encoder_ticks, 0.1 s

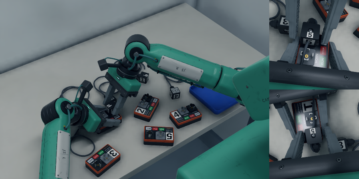R joints 53 22 -50 85 -110 87 -43, 646 -55 49, 0 44 -90, 100 0 0, 41. L joints 37 11 -35 80 -104 74 -58, 634 -43 22, 0 -83 -56, -100 0 0, 55. Torso joints 555. Camera -92 432 959, 57 -45 -69, -59 -81 3
2646,2302,1476,3018,796,3043,1563,41,2472,2176,1648,2959,864,2885,1388,55,555

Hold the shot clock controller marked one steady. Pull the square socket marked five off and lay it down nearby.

2647,2301,1476,3017,796,3043,1563,1,2472,2176,1647,2959,864,2886,1388,45,555
